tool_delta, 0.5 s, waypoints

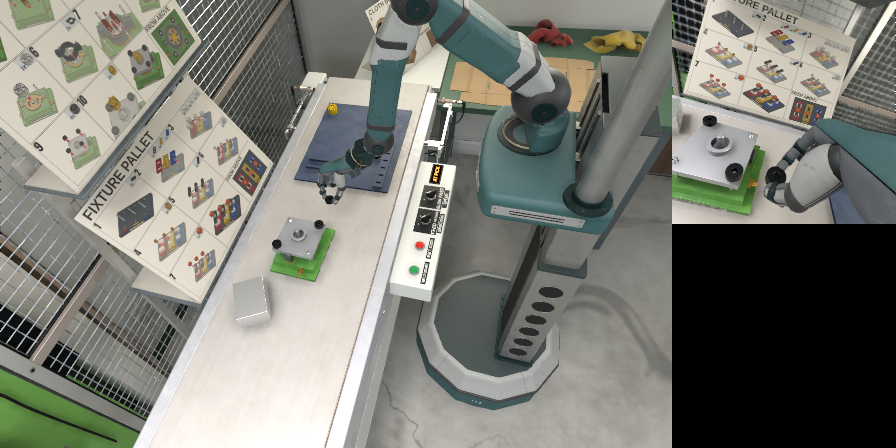R -132 936 804, -21 93 -31, -83 0 56, 10, tips 16 29 124, 15 63 126, 6 45 63. Base. Camera 1077, -10 79 60, 99 12 0

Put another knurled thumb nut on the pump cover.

R617481553509501477490t501514496i502487496m500500500 B500500500
